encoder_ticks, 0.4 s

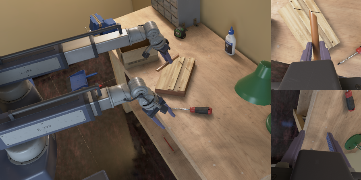R joints 8 7 22 0 -67 -110, 567 -243 193, 38 -5 -92, 91 22 36, 52. L joints -10 111 125 -11 -71 28, 760 91 191, 35 12 -93, 29 -96 -1, 17. Torso joints 803. Camera 245 -968 1138, 21 70 -69, 90 -42 -15
2139,7,22,2049,1284,796,52,1938,111,125,1926,1237,2372,17,803

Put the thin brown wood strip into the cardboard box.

2138,8,22,2049,1283,797,52,2044,120,134,1975,1195,2169,15,804
